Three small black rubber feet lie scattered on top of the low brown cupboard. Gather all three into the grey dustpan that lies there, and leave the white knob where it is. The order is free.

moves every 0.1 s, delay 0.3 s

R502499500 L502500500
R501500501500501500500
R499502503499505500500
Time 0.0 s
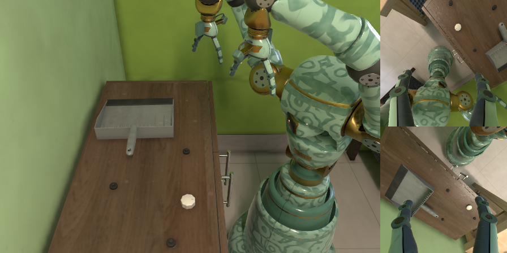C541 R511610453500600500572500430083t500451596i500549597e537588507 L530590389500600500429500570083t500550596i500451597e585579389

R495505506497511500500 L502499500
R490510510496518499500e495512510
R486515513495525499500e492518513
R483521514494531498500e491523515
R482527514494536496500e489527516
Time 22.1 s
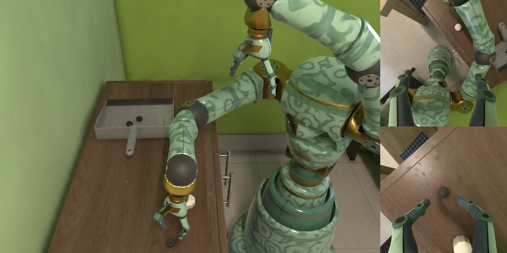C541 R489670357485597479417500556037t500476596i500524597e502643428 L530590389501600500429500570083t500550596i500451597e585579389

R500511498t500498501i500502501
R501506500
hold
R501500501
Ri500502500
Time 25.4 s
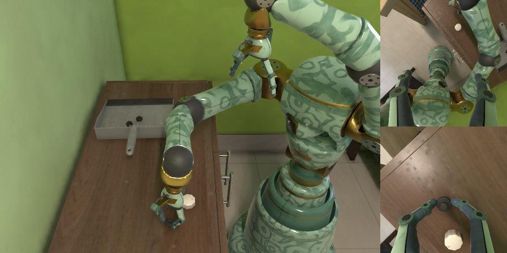C541 R487669364485597479417500556018t500486596i500515596e498643435 L530590389501600500429500570083t500550596i500451597e585579389

R492490551e494495547
R492490551e498496546
R492490551t500502500
R492490551
R492490551
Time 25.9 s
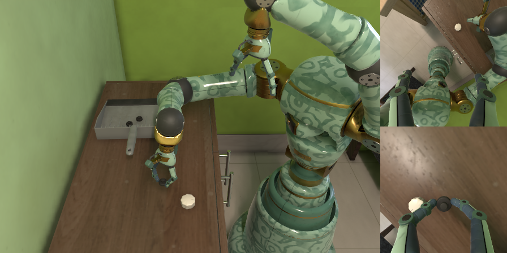C541 R481664391485597479418500557019t500485596i500515596e492642460 L530590389501600500429500570083t500550596i500451597e585579389

R492491550
R492493550i500497499
R492495551
R492496552
R492497552t500502499i500497500
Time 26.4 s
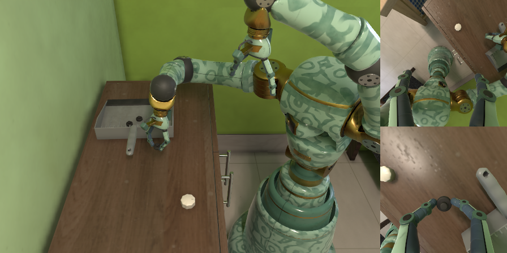C541 R476659419485597479417500557018t500486596i500515596e495639486 L530590389501600500429500570083t500550596i500451597e585579389

R491498551
R491499551
R492501551
R492509549
R493518544e523493517
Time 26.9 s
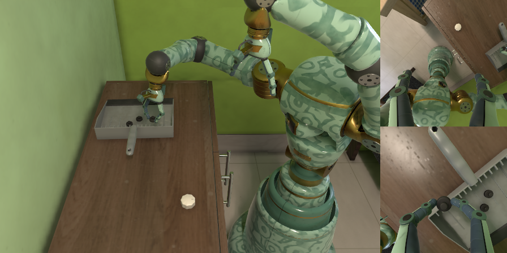C541 R471658444486597478417500556018t500486596i500515596e508633508 L530590389501600500429500570083t500550596i500451597e585579389

R496528530e515500511
R498534516e507501505
R500531506
R501525502
R502516500
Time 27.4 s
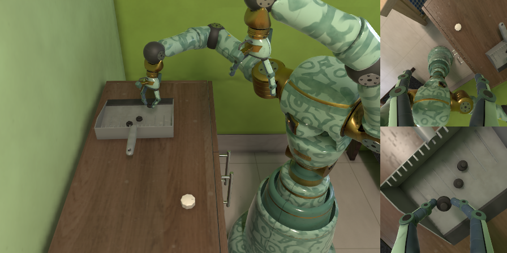C541 R466664469486597478418500557018t500486596i500515597e521628519 L530590389501600500429500570083t500550596i500451597e585579389

R501508500
R501503500
hold
hold
Rt500501500i500498500
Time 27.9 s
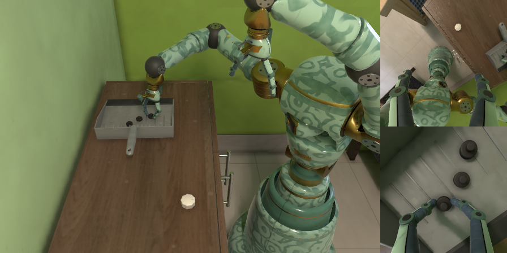C541 R465678471486597479417500556018t500486596i500514597e521628519 L530590389501600500429500570083t500550596i500451597e585579389

Rt500499500i500499500
Rt500498500i500502500
R502498500t500496500i500505500
R502490500t500489500i500512500
R501479500t500479500i500524500
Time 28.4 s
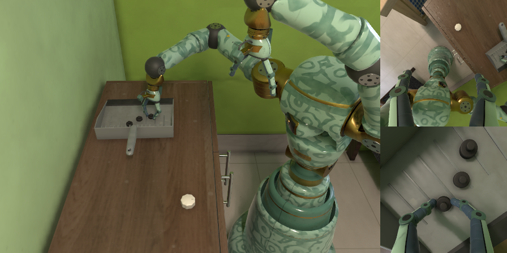C541 R465678472485597479417500556019t500485596i500514597e521628519 L530590389501600500429500570083t500550596i500451597e585579389

R502468501t500472500i500531500
R503460503t500477500
R506453510t500486500
R509452515t500494499
R510459518e505500503
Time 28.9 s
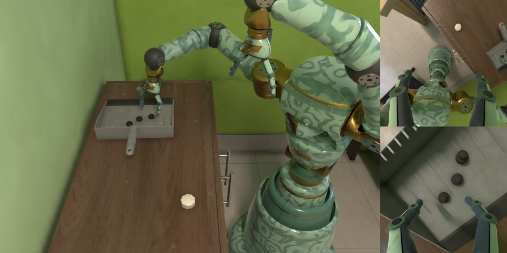C541 R466668472486597479418500557069t500460597i500540598e522628520 L530590389501600500429500570083t500550596i500451597e585579389

R510469518
R508479515
R506487510
R504494505
R502498502
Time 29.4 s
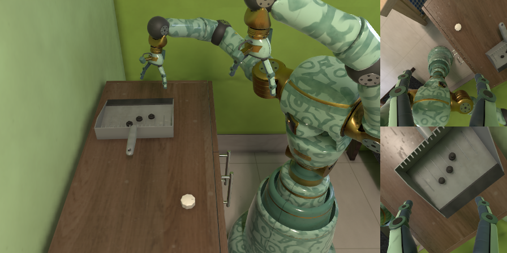C541 R470647480486597479417500556083t500451596i500549597e526626522 L530590389501600500429500570083t500550596i500451597e585579389

hold
hold
hold
hold
hold
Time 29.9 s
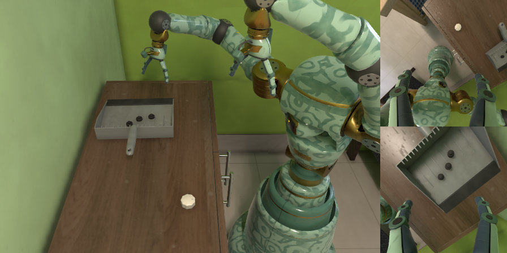C541 R470645482486597479417500556083t500451596i500549597e527626523 L530590389501600500429500570083t500550596i500451597e585579389

hold
hold
hold
hold
hold
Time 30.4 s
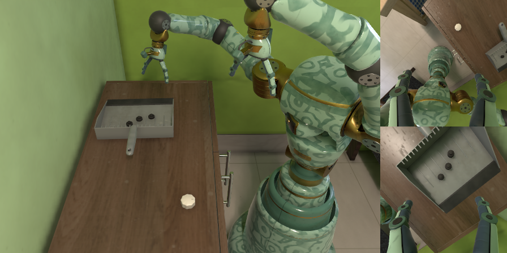C541 R470645482486597479417500556083t500451596i500549597e527626523 L530590389501600500429500570083t500550596i500451597e585579389

done
